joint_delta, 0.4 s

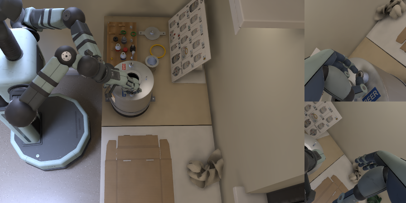R joints 170 30 52 90 76 -36 -38, 453 -217 1227, 0 0 -100, 100 0 0, 81, tips 13 -10 103, 18 89 104, 3 90 105, -11 90 102. L joints 124 -17 76 68 72 2 -9, 522 -149 997, 7 -2 -100, -99 11 -7, 4, tips 15 -26 90, 15 -49 92, 5 -36 57, -8 -34 51. Torso joints 654. Base. Camera 413 -730 2264, 14 38 -91, 99 -14 9

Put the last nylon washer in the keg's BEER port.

L505496501492507494502504t500503500i500497500m500499499r500500499 B500500500
